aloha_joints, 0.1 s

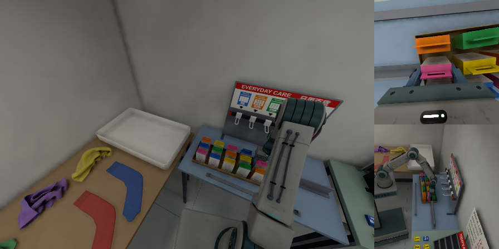R joints 15 48 -10 100 9 41 -16, 513 -192 83, -14 3 -99, 23 97 0, 65. Torso joints 559. Base. Camera 5 166 816, 72 14 -68, 20 -98 0
[0.265, 0.831, -0.170, 1.753, 0.156, 0.713, -0.281, 0.59, 0.559, 0.000, 0.000, 0.000]

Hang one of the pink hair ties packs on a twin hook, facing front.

[0.256, 0.770, -0.185, 1.758, 0.156, 0.770, -0.254, 0.56, 0.559, 0.000, 0.000, 0.000]
